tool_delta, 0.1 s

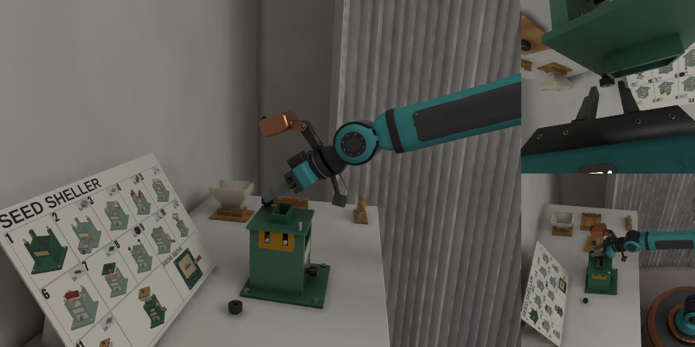R 27 263 828, -74 58 33, -40 1 -92, 35. Camera 446, 0 25 97, 100 -1 0

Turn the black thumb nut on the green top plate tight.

R494500485499509475500
